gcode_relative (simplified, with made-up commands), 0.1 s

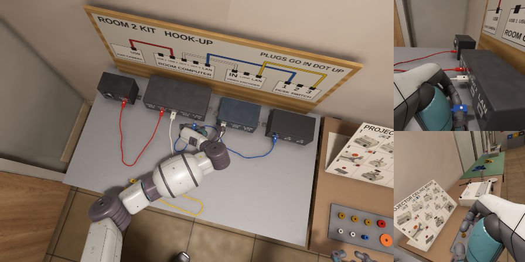R 606 -197 275, 59 43 -69, 57 -82 -2, 14, tips 24 34 133, 26 82 135, 9 54 93. L 658 498 38, 49 35 -80, 53 -85 -4, 3, tips 25 -38 134, 27 -68 137, 9 -56 78. Base. Camera 402 260 1160, 22 18 -96, 65 -76 0

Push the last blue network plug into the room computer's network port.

T1 G91 G1 X0.0 Y0.0 Z0.0 A0.0 B0.0 C0.0 S13.5
T2 G91 G1 X0.9 Y0.1 Z-1.2 A0.0 B0.0 C0.0 S0.0
